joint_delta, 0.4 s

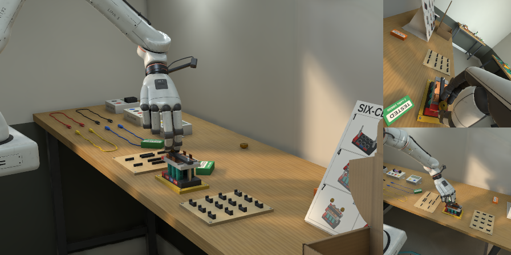R joints 13 24 111 -62 71 107, 517 -239 104, 1 1 -100, -39 -92 -1, 25, tips 21 44 176, 34 90 178, 9 90 178, -14 58 87, -31 57 79. Torso joints 510. Camera -331 -1728 567, 51 83 -24, 85 -53 -3

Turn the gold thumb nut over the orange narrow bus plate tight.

R558377684362121402501t501499501i500500500m500500500r500500504l500500503
